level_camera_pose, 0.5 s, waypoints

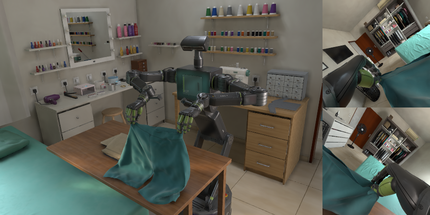R -187 560 1328, -24 91 -35, -52 -42 -74, 1, tips 17 36 124, 23 51 126, 4 54 124, -12 44 120, -27 49 110. L 66 534 1135, -35 83 -44, 50 56 66, 0, tips 16 -37 125, 22 -50 125, 8 -50 127, -13 -47 121, -28 -49 109. Base. Camera 1644, -2 34 94, 100 5 0
R453640582476591465448458426001t500500500i500500500m500500500r500500500l500500500 L517633534465583456550556566000t500500500i500500500m500500500r500500500l500500500 B500500500

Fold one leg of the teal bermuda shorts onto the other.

R460652590481594472446466423000t502528487i496480491m500495497l500501500 L524646542469586460553551568000t503468485i497517492m497511495
